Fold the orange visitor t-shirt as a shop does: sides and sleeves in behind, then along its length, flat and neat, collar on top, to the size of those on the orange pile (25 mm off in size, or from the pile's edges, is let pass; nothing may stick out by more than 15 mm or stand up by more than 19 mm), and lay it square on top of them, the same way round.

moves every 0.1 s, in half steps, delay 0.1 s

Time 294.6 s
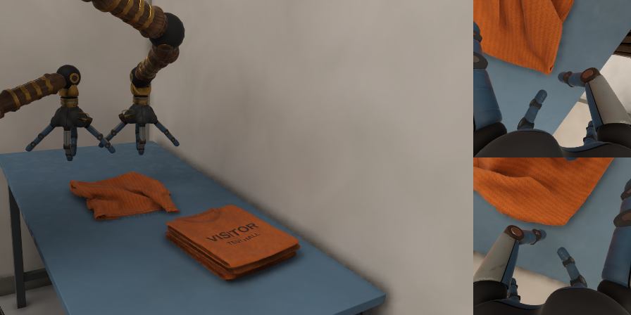C517 R415633690500600500467500594040t500470679i646500657m500530679r354500658e448516603 L357632656501600500514500401041t500530679i646500657m500470679r354500658e290584579

R546470481500480500500 L507472453499518502500
R546472479500478500500 L510474452500520500500
R545476477498476499500 L514478452500522500500
R543480476498476499500e529482481 L515482450500522500500
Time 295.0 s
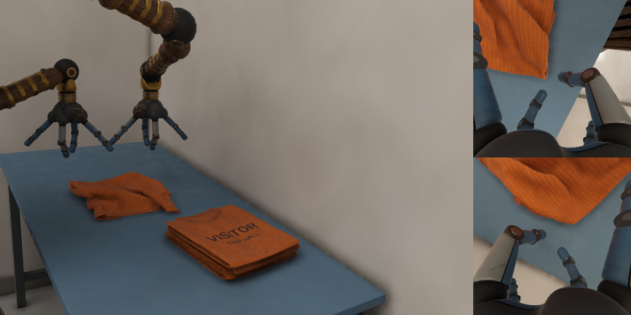C517 R425626686500600501451499587040t500470679i646500657m500530679r354500658e457512598 L359626646500600500499500400041t500530679i646500657m500470679r354500658e287583575

R542484475500476500500e529482481 L516484453500520500500
R538488474500476500500e527488478 L516488457500520500500
R536492473500478500500e526490478 L518492460500520500500
R531494473500478500500e523492479 L519496460498520499500
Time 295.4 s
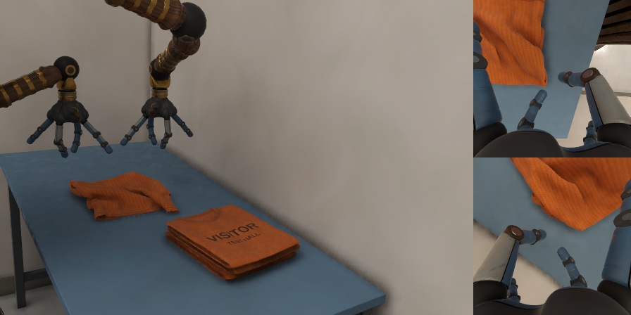C517 R434624681500600501435500576040t500470679i646500657m500530679r354500658e464508593 L363623636500600501482501402041t500530679i646500657m500470679r354500658e284582574

R528496472498478499500 L521498463498518499500
R528498470498478499500 L520498465500518500500
R528498470500478500500 L522498465500520500500
R527500469500478500500 L522500465500520500500
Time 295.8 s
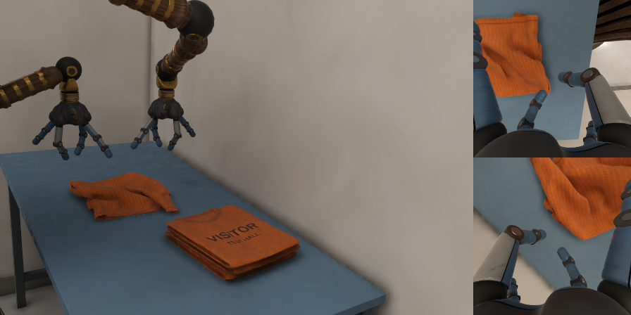C517 R441623675500600500423500564040t500470679i646500657m500530679r354500658e470506587 L368623628500600501468501405041t500530679i646500657m500470679r354500658e283582574

R527500468500478500500 L522500464500520500500
R527500468500476500500 L522502464498522499500
R528500466500476500500e519492477 L522502464498522499500
R528500466498476499500e517490477 L522502464500522500500
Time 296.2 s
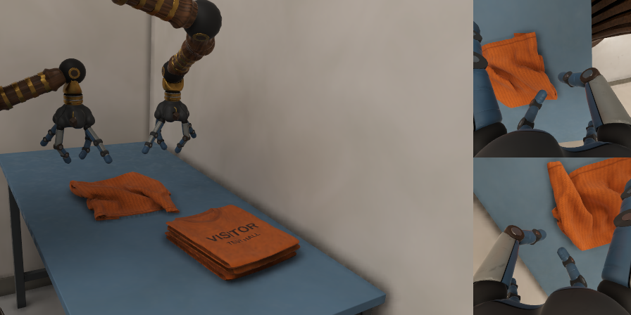C517 R448624667500600501411500546040t500470679i646500657m500530679r354500658e476504579 L374623619500600500451500413041t500530679i646500657m500470679r354500658e283583577

R528502466498476499500e516496474 L524502464500522500500
R525504462500474500500e518494475 L527504463498522499500
R525504462500474500500 L526504465498522499500
R526504461500474500500 L526504465500524500500
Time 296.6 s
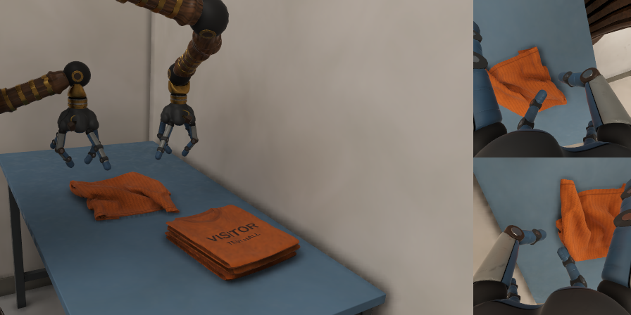C517 R454624660500600501404500530040t500470679i646500657m500530679r354500658e480503574 L379624612500600500438500422041t500530679i646500657m500470679r354500658e284584580

R526504461500474500500 L529506464500524500500
R521504467498480499500 L524506471498518499500
R509502482498490499500 L509502486499508497500
hold
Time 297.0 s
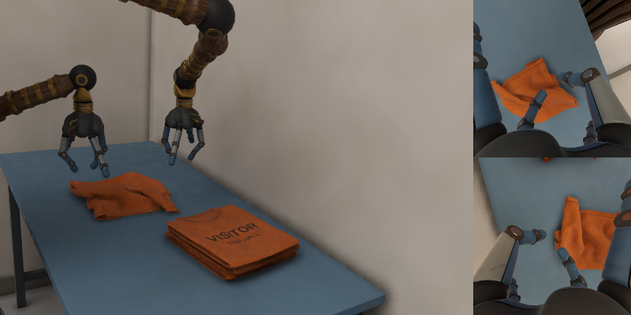C517 R459626653500600500401500513040t500470679i646500657m500530679r354500658e484502567 L385626605499600500427500432041t500530679i646500657m500470679r354500658e288585584

R496498500500500500500
L496500500500500500500
R496506494500506500500t500505500m500495500 L502506501500502500500t500498499m500503499
R494522481500516500500t500507497i498500502m500490496r501500501 L511522500501506498500t500494497i497500503m500509496r502500502
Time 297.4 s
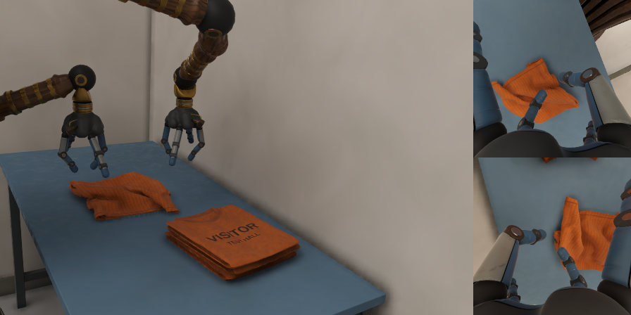C517 R459626653500600500401500513040t500470679i646500657m500530679r354500658e484502566 L385626605500600500426500432041t500530679i646500657m500470679r354500658e287585584

R492534469500522500500t500501500i499500500m500498500r499500500e500518489 L513534499501508498500t500498499i500500501m500503499r501500500
R491534469500524500500t500503499m500495498r500500501e499522485 L513538499501508498500t500495498i497500503m500508497r502500502
R490534470500524500500t500512495i497500502m500484492r504500503e498528482 L513536499501508496500t500491496i493500506m500513494r505500504
R489534472500524500500t500501500i503500497m500499500r500500499e497528484 L511532500501506496500t500489495i491500507m500515492r507500506
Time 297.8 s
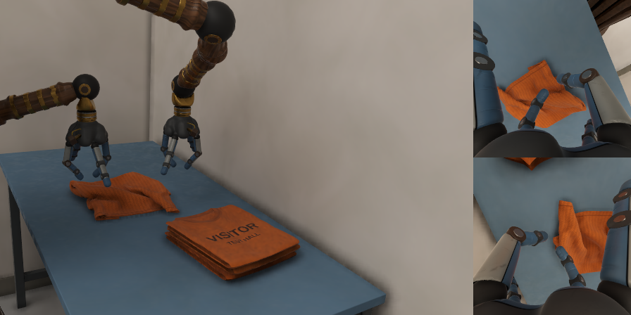C517 R458633646500600500404500529027t500476678i641500662m500523677r355500659e484506563 L389633605501600501423501437027t500525677i643500661m500478676r358500661e288585585

R490530475500522500500t500505497i503500497m500492496r502500502e497522490 L511532500501506498500t500505503i505500496m500491504r496500496
R491530477500520500500t500493504i503500498m500510505r497500498e497520490 L508530501501506498500i511500491
R494530481500518500500e495526490 L507528503501506496500
R492528482500516500500t500495503i505500496m500508504 L506528502i505500495
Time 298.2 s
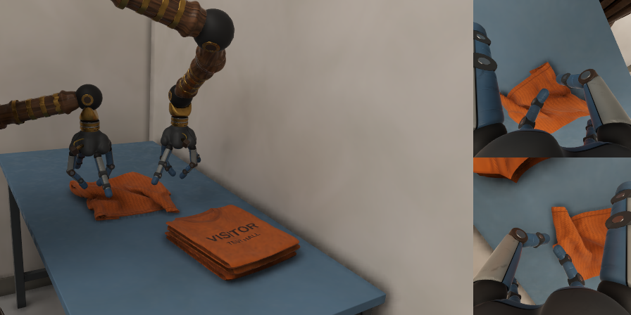C517 R456641641500600500411500545022t500478677i640500663m500519676r355500658e484511560 L392641606502600502420502441032t500526678i643500660m500475678r356500659e289585586

R491524484500516500500i505500495 L506526502501504498500i501500499
R495524485500516500500i504500496 L504526501501504498500
R494524487500514500500i504500496 L504524501501504498500
R492524486501514498500 L504524501501504498500
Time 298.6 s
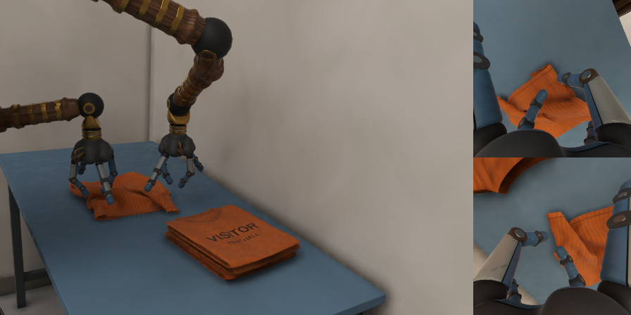C517 R455647638499600500417499556029t500475679i642500661m500524678r354500658e483516557 L393647606503600502418503443035t500527679i646500657m500472679r354500658e289585586

R493522489501514498500i505500496 L503522503501504498500
R493522491500512500500i505500496 L501522503
R495520492500510500500i503500497 L502520501501502498500
R494518493500510500500 L500518500
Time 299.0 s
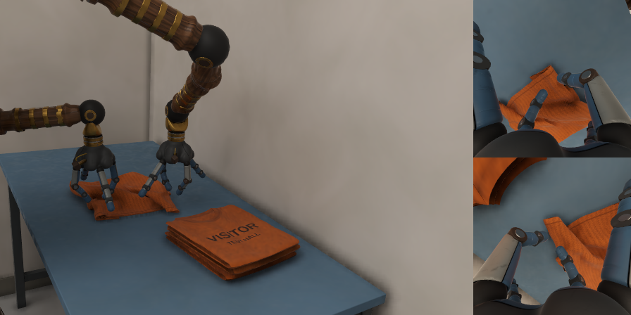C517 R455652635500600500423499564029t500475679i646500658m500524678r354500658e482521555 L394652607503600502416504445036t500527679i646500657m500472679r354500657e289586587

R493514495500508500500 L499514502501502498500
Ri503500497
hold
R498498499
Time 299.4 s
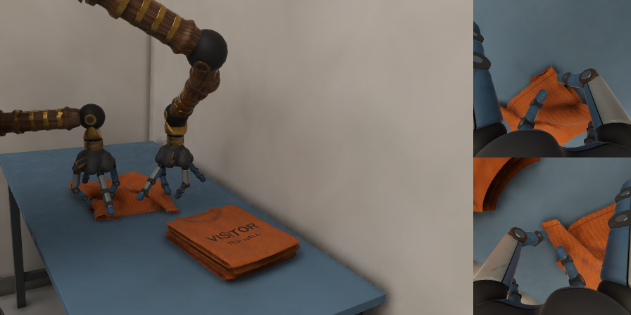C517 R454655635499600500426499567029t500475679i644500660m500524678r354500658e481523554 L395655607504600503416505446036t500527679i646500658m500472679r354500657e289586587

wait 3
R497498501
R497498503 L497500501
Re498496512
hold
hold
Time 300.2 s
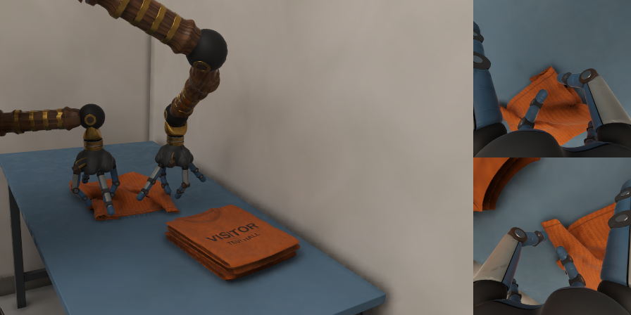C517 R454655635499600500426499567029t500475679i644500660m500524678r354500658e481523555 L395655607504600503416505446036t500527679i646500658m500472679r354500657e289585586

R496506499500502500500 L498506499
R495514496 L498514499
R495518496500502500500 L497518501
R497518497501504498500 L499518502
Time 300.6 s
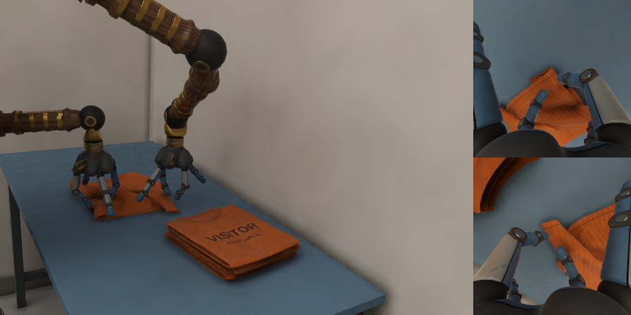C517 R454657635499600500427499568029t500475679i644500660m500524678r354500658e480524555 L395657607504600503416505446036t500527679i646500658m500472679r354500657e289585587

R496516499 L500518500
R494516498500502500500 L498516499
R496516499 L497516501501500498500
R497516497502502501500 L497518501
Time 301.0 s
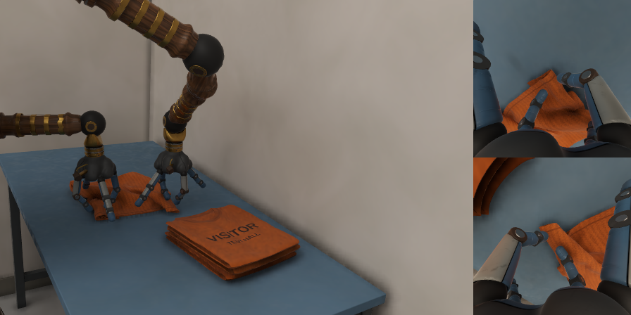C517 R453661634500600500428500570029t500475679i644500660m500524678r354500658e478527555 L395661607504600503416505446036t500527679i646500658m500472679r354500657e290585587

R495516496502504501500 L498518499
R495516496 L498516499
R498508499
hold
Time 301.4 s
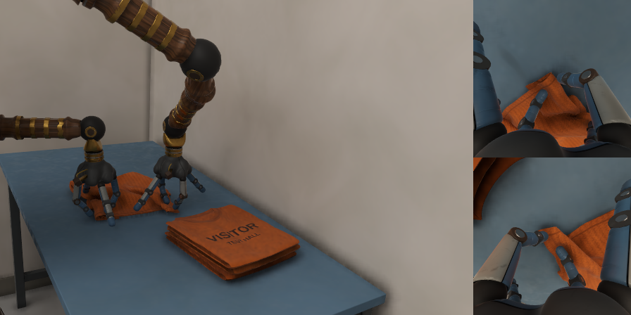C517 R453665634499600501430499571029t500475679i644500660m500524678r354500658e477530555 L395666607505600503416505446036t500527679i646500658m500472679r354500657e290586587

hold
hold
R496500499 L498500499
R498502499 L498502499
R498504499 L497504501
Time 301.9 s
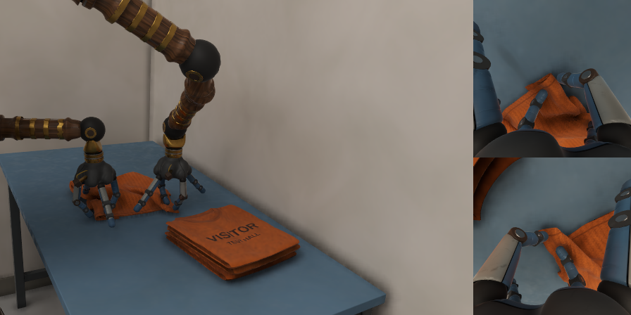C517 R453666634499600501430499571029t500475679i644500660m500524678r354500658e477530555 L395666607505600503416506446036t500527679i646500658m500472679r354500657e289585587

L497504501
R496502500 L498504499
R498504499m500501501
R498502499 L498502499
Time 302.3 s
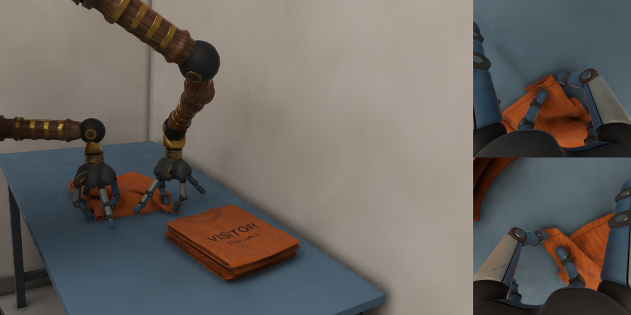C517 R453667634499600501430499571029t500475679i644500660m500524678r354500658e476531555 L395667607505600503416506446036t500527679i646500658m500472679r354500657e290586587

hold
R498502499
R498504499 L497502501
hold
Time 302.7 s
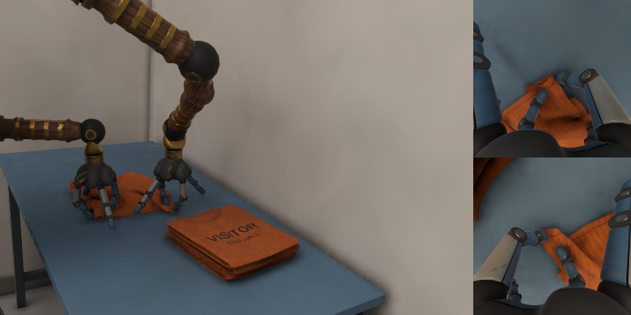C517 R453667634499600501430498571029t500475679i644500660m500524678r354500658e476531555 L395667607505600503416506446035t500527679i646500658m500472679r354500657e290586587

Rm499502501 L498504499
Rm499503501 L500504500
L500504500
R498504499m500503502 L498504499t500501501
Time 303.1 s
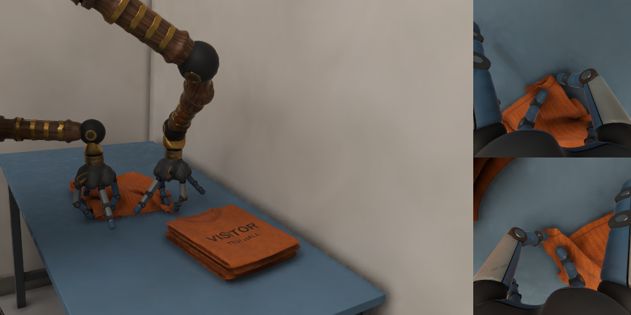C517 R453667634499600501430498571029t500475679i644500660m500524678r354500658e476531555 L396667608505600503416506446035t500527678i646500658m500473678r354500657e290586587

Rm500503502
Lm500499501
Rm500504502 Lt500502501
hold
Rt500502500i502500498m500501502 Lt500499501m500501501
Rt500505500m500497501 Lt500496501m500504501
Rt500505500m500497501 Lt500495500m500505500
Rt500505500i503500497m500496501 L498504499t500495500m500506500
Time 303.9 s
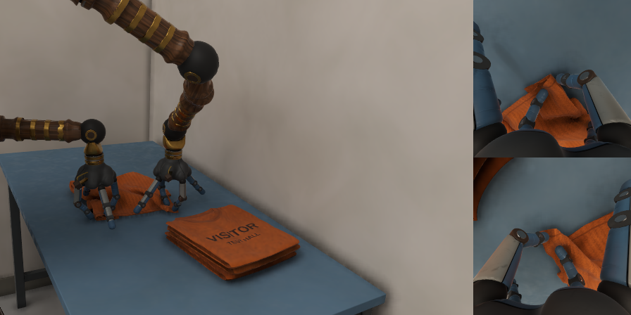C517 R453667634499600501430498571023t500479679i643500661m500521678r354500658e476531555 L396667607505600503416506446029t500524679i646500658m500475679r354500657e290586587

Rt500505500m500496501 Lt500495500m500505500
Rt500505500m500497501 L496502499t500495500m500505500
Rt500505500m500496501 Lt500495500m500505500
Rt500505500m500496501 Lt500495500m500505500
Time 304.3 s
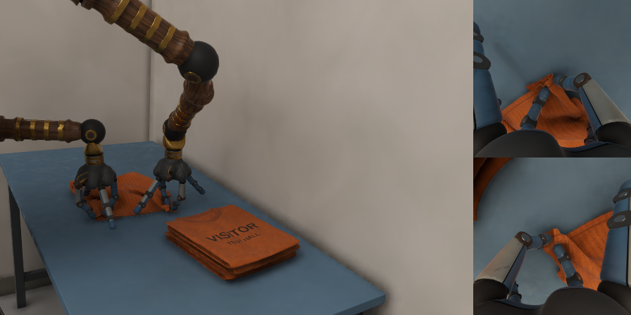C517 R453667634499600501430498571011t500485679i642500661m500515678r354500658e476531555 L396667608505600503416506446016t500518679i646500658m500482679r354500657e290586587

Rt500506500m500496501 Lt500495500m500505500
Rt500506499m500502500 Lt500495500m500505500
Rt500507499m500503500 Lt500494500m500505500
Rt500507499 Lt500494500m500501500
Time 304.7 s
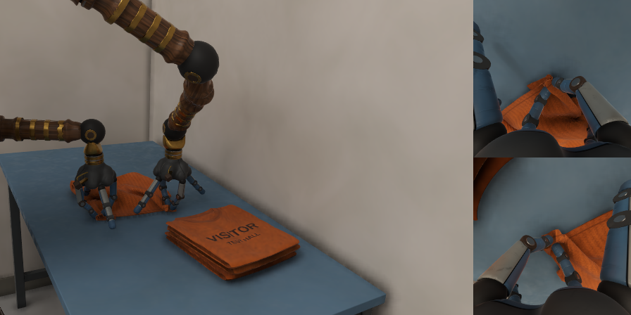C517 R453667634499600501430498571003t500491680i642500661m500513678r354500658e476531555 L396667608505600503416506446005t500511680i646500658m501487679r354500657e290586587

Rt500507500 L496504499t500493499
Rt500511493i503500498m500487493r501500501 Lt500492499
Rt500522484i499500501m500471481r505500504 Lt500490497m499509496
R498504499t500530475i495500504m500458468r509500507 Lt500482488i495500504m499526485r505500505
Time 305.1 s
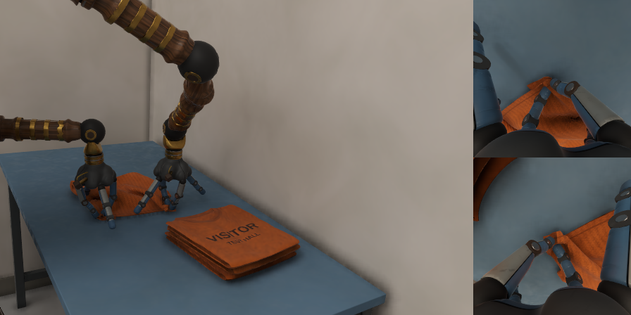C517 R453667634499600501430498571000t500494680i643500660m500514678r355500658e476531555 L396667608505600503416506446002t500507681i646500658m501485680r354500657e290586587

Ri492500506m500460469r508500506 L498504499t500473479i493500506m499540471r508500506
Ri492500506r508500506 L498502499t500469475i492500506m499545465r508500506
R499504497i492500506r508500506 L496502499i492500506m499543465r508500506
Ri492500505r508500505 Li492500506r508500506
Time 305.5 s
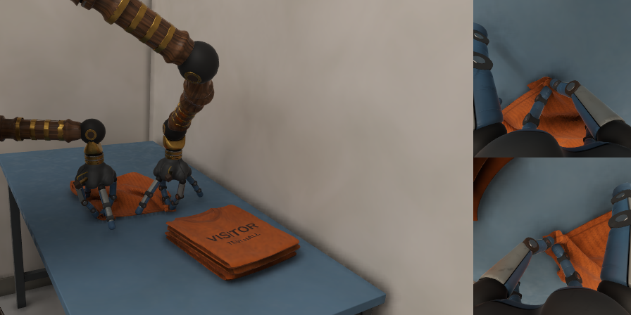C517 R453667634499600501430498571000t500493680i635500667m500512677r365500666e476531555 L396667608505600503416506446000t500507680i638500664m501488679r362500664e290586587

Ri492500505r508500505 Li492500505m499542466r508500505
Rr508500505 L496504499i492500505r508500505
Ri494500504r508500505 Li492500505r508500505
Ri494500503r507500504 Li492500505r508500505
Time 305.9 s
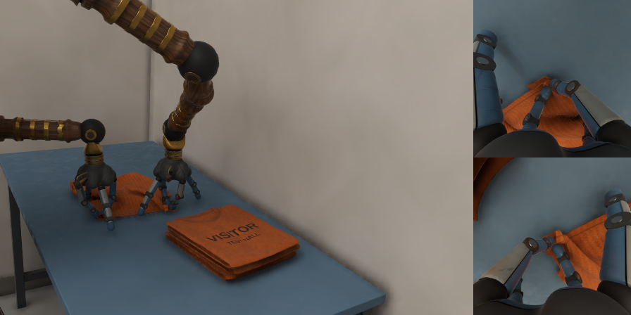C517 R453667634499600501430498571000t500493680i626500672m500512677r375500673e476531555 L396667608505600503416506446000t500507680i628500670m501488679r371500670e290586587

Ri496500502 Li491500505r509500505
Li493500504r509500504
Ri498500501r502500500 Li495500502r507500503
Li497500501r505500503
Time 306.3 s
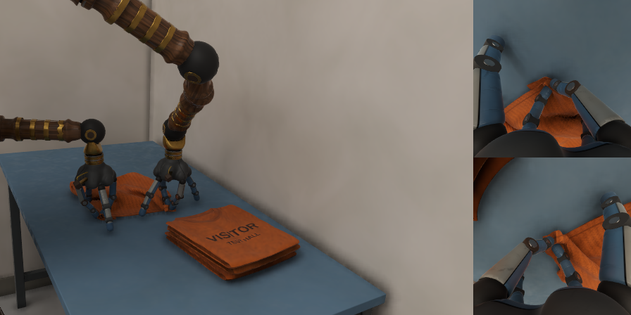C517 R453667634499600501430498571000t500493680i621500675m500512677r381500676e476531555 L396667608505600503416506446000t500507680i619500676m501488679r381500675e290586587

Rr502500501 Li497500501
Ri498500501r502500501
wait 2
Lr501500500
hold
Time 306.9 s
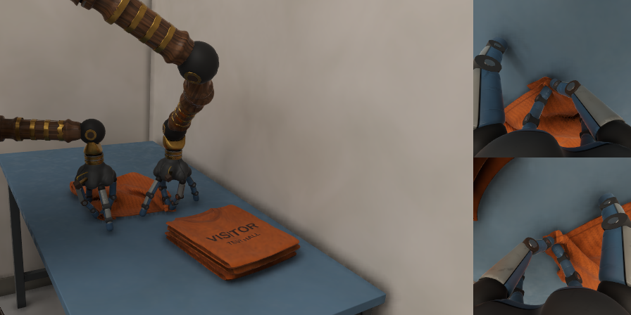C517 R453667634499600501430498571000t500493680i618500676m500512677r384500677e476531555 L396667608505600503416506446000t500507680i616500677m501488679r384500677e290586587

Ri499500500 Lr501500500
hold
Ri499500500
Ri498500500
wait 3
R500494500 L496494499499500502500
R499484502498502499500 L496484500499500504500
R499480504m500462470 L496478500
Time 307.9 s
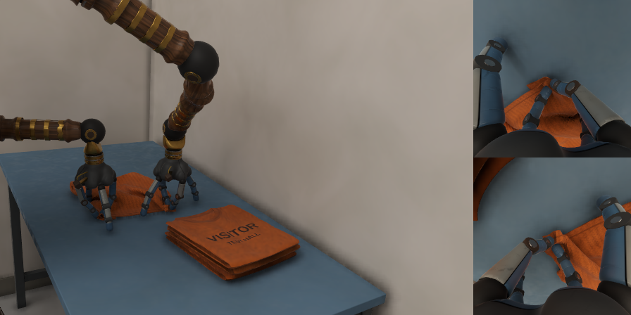C517 R453666634499600501430498571000t500493680i615500677m500512677r384500677e476531555 L395667608505600503416505446000t500507680i616500677m501488679r384500677e290586587

R498476506501502498500 L496476500497500501500
R498474506501502498500 L496476500497500503500
R498476506498502499500 L497476501
R498476506 L497476501499500502500
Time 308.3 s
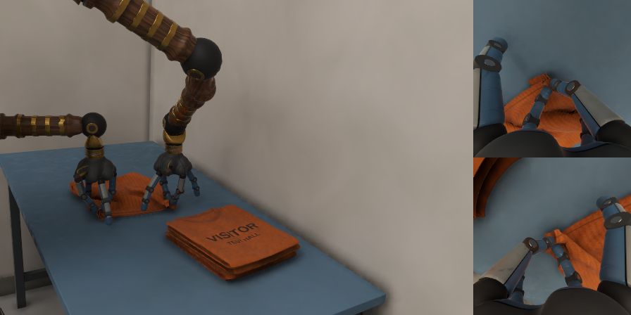C517 R453661635500600501431499572000t500493680i615500677m500512677r384500677e478528555 L395661608502600501416503446000t500507680i616500677m501488679r384500677e290586588

R498476506500502500500 L495478502499500504500
R498476506 L495478502
R496476505e505484508 L497476501499500502500
R499476504498502499500 L496476500
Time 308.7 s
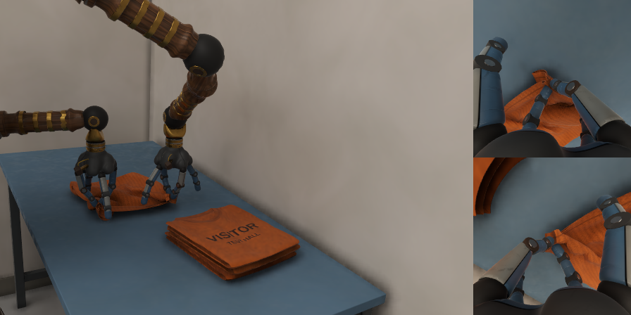C517 R453657636500600501432499573000t500493680i615500677m500512677r384500677e479526555 L394656608501600501416501446000t500507680i616500677m501488679r384500677e291586588

R499478504 L497478503499500502500
R497488503 L497488501
R497496501
hold
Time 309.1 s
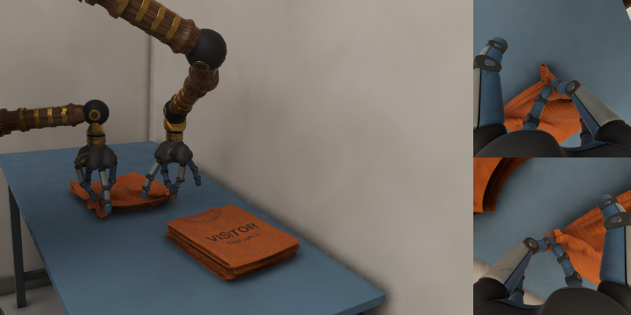C517 R453653637500600500432500574000t500493680i615500677m500512677r384500677e480523556 L394652608500600500416500446000t500507680i616500677m501488679r384500677e292586589

hold
hold
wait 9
Le501502515
hold
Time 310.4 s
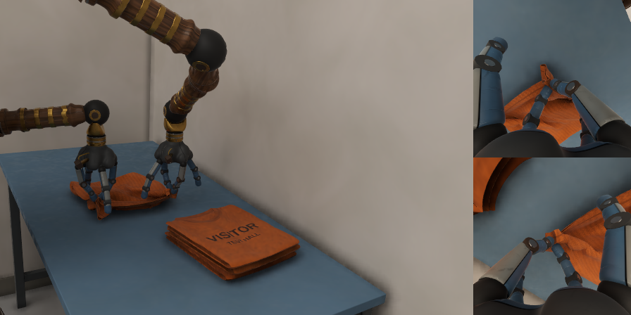C517 R453653637500600500432500574000t500493680i615500677m500512677r384500677e480523556 L394652608499600500416500446000t500507680i616500677m501488679r384500677e292586589

Le501502520
hold
Le502502518
hold
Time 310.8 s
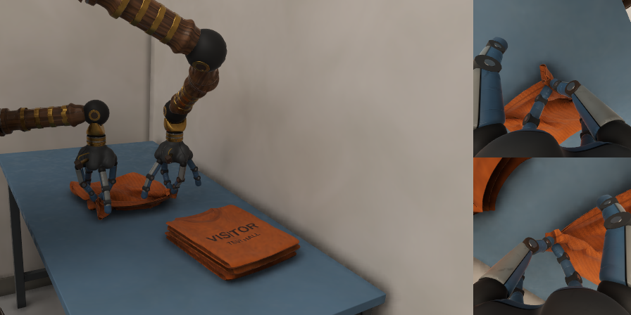C517 R453653637500600500432500574000t500493680i615500677m500512677r384500677e480523556 L394652608500600500416500446000t500507680i616500677m501488679r384500677e291586593

Le503500516
L497498501
Le503502516
hold
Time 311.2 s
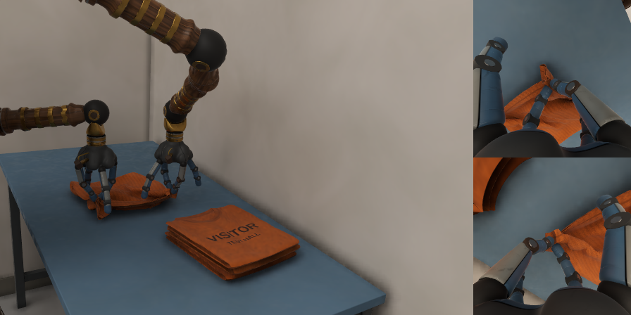C517 R453653637500600500432500574000t500493680i615500677m500512677r384500677e480523556 L394652608499600500416500446000t500507680i616500677m501488679r384500677e291586595

Le503500516
hold
Le503500514
hold
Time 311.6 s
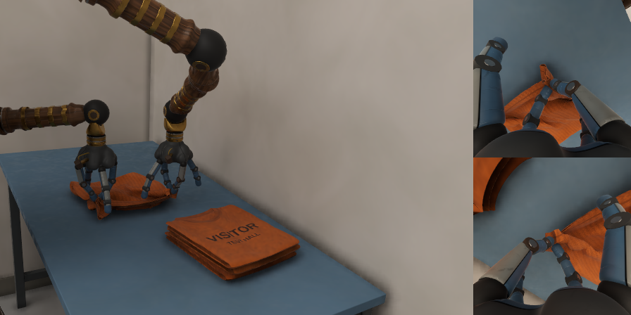C517 R453653637500600500432500574000t500493680i615500677m500512677r384500677e480523556 L394652608500600500416500446000t500507680i616500677m501488679r384500677e290586598

Le501502513
hold
Le504500512
hold
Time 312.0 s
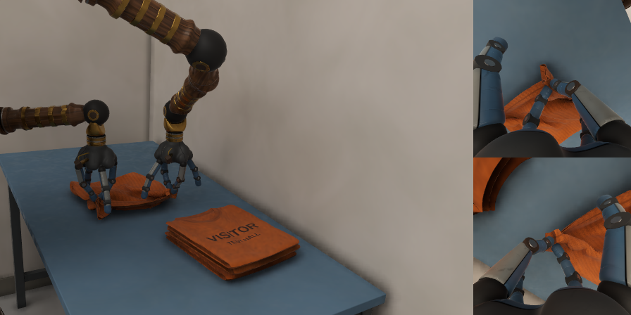C517 R453653637500600500432500574000t500493680i615500677m500512677r384500677e480523556 L394652608500600500416500446000t500507680i616500677m501488679r384500677e290587601

Le503500514
hold
Le502500511
hold
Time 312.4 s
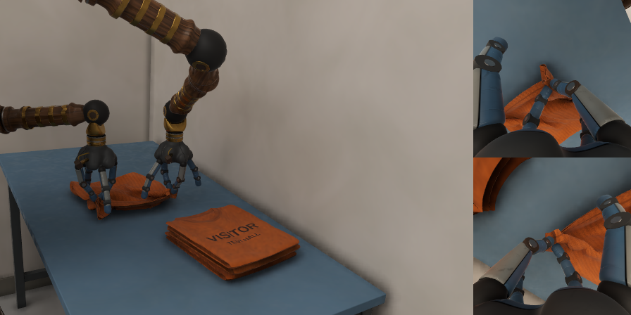C517 R453653637500600500432500574000t500493680i615500677m500512677r384500677e480523556 L394652608499600500416500446000t500507680i616500677m501488679r384500677e290586603

Le503500514
hold
Le503500514
hold
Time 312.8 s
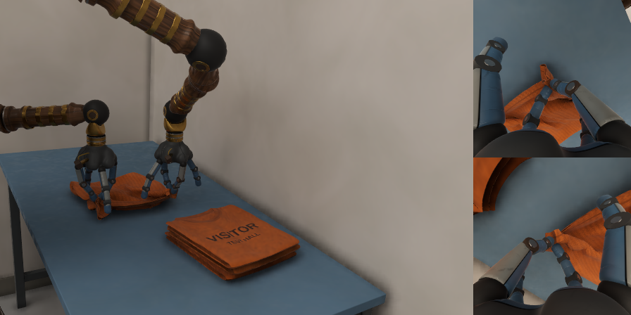C517 R453653637500600500432500574000t500493680i615500677m500512677r384500677e480523556 L394652608499600500416500446000t500507680i616500677m501488679r384500677e290586606

Le504500512
hold
Le503498514
L497500501
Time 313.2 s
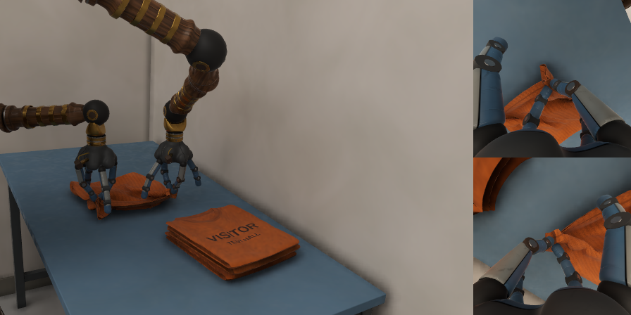C517 R453653637500600500432500574000t500493680i615500677m500512677r384500677e480523556 L394652608499600500416500446000t500507680i616500677m501488679r384500677e290586609

Le503500516
hold
Le503498516
hold
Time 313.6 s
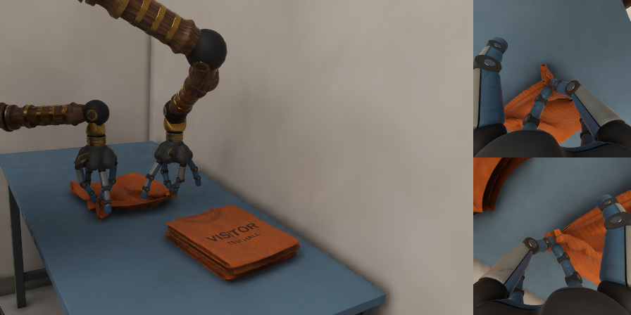C517 R453653637500600500432500574000t500493680i615500677m500512677r384500677e480523556 L394652609500600500416500446000t500507680i616500677m501488679r384500677e290586612

Le504498517
Le505498521
R498494499 L498494499
R498480506501504498500 L493480502e500498511
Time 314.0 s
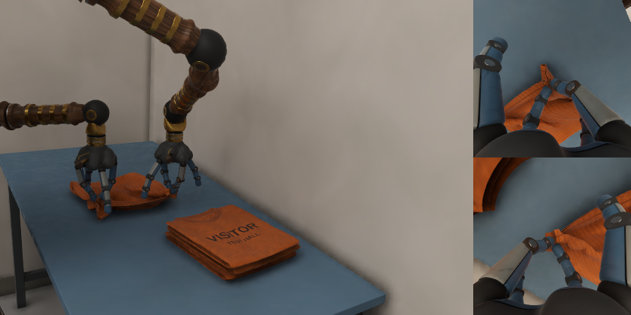C517 R453653637500600500432500574000t500493680i615500677m500512677r384500677e480523556 L394652608499600500416500446000t500507680i616500677m501488679r384500677e290585616

R500464511501506498500 L490466505e496498511
R501456513500508500500 L489458507e495500507
R499456515500508500500 L486458508
R496458516500508500500 L487460506
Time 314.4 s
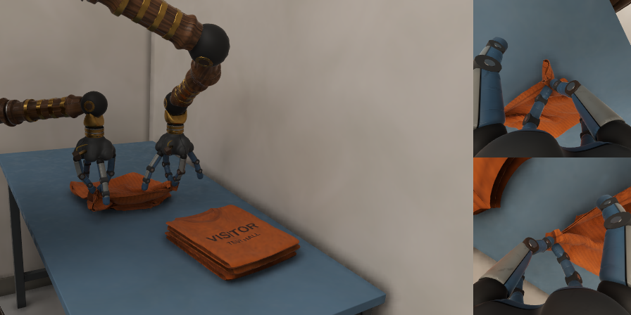C517 R453645640500600500436500577000t500493680i615500677m500512677r384500677e482520556 L392645610500600500416500446000t500507680i616500677m501488679r384500677e289585619

R496460516500508500500 L488462508
R496460516500508500500 L488462510500500500500
R496462516500510500500e503480514 L486462510
R494462517500510500500 L485464511
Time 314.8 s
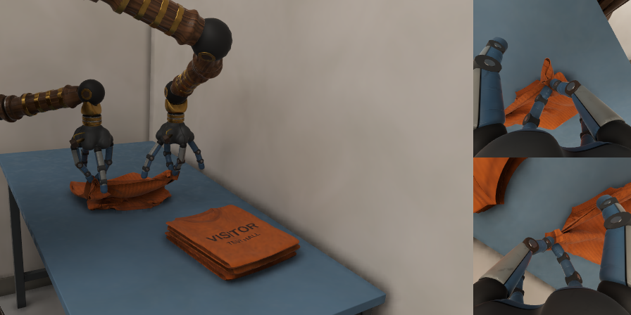C517 R453636643500600500441500581000t500493680i615500677m500512677r384500677e483516557 L390636612500600500416500446000t500507680i616500677m501488679r384500677e288585620

R494462517500510500500 L486464514
R494464517500510500500 L486464514
R494464517500512500500 L486466514
R494464517500512500500 L485468516
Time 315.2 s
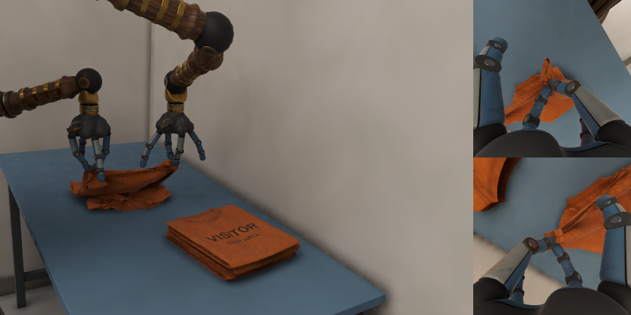C517 R452627648500600500449500586000t500493680i615500677m500512677r384500677e484512559 L387627615500600500416500446000t500507680i616500677m501488679r384500677e286585621

R491466518500512500500 L485466518e500498506
R490466520500512500500 L484468520e500498511
R490468520498512499500 L481470521e498496523
R488474519500512500500 L482474519e497490548
